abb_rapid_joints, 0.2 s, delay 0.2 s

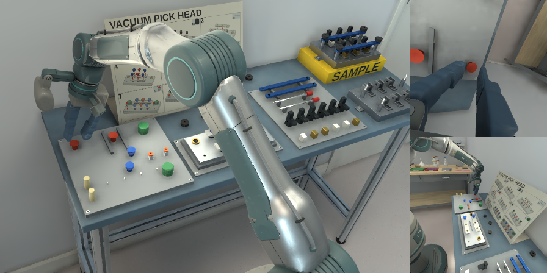R joints -13 44 75 21 58 5, 680 221 53, 2 31 -95, 6 95 31, 29. Torso joints 104. Camera -151 403 824, 60 -44 -67, -51 -86 11
MoveAbsJ [-12.6,43.6,74.8,20.7,57.8,5.5], vmax, fine, tool0;
g_MoveTo 28.6;
Set_torso [104.3];

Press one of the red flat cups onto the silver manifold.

MoveAbsJ [-12.8,44.5,75.2,20.9,56.7,5.2], vmax, fine, tool0;
g_MoveTo 31.6;
